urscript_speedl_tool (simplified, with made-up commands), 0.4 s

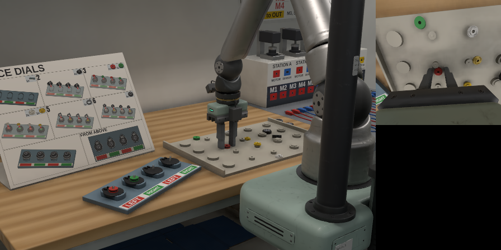R 109 486 1401, 0 100 0, 82 0 58, 30. Base. Camera 507, 0 29 96, 100 0 0

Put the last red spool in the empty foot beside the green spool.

speedl(in_tool([0.000, 0.000, 0.001, 0.00, 0.00, 0.00]), a=5)
rq_move(230)
set_base([0.000, 0.000, 0.000])
